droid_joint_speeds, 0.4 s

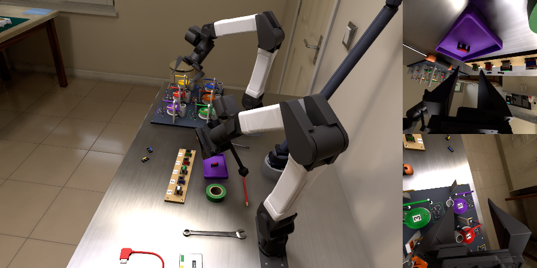R joints -31 -7 116 53 47 66, 370 -318 995, 55 46 -70, 82 -14 55, 75. L joints 61 -10 136 12 97 8, 238 11 879, 43 -52 -74, 77 64 -1, 44. Camera 261 778 1511, 1 -81 -58, -100 -5 6

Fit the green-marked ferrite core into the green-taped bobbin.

[0.00, 0.00, 0.00, 0.00, 0.00, 0.00, 0.00, -0.07, 0.12, -0.18, 0.22, 0.36, 0.46, 0.41]
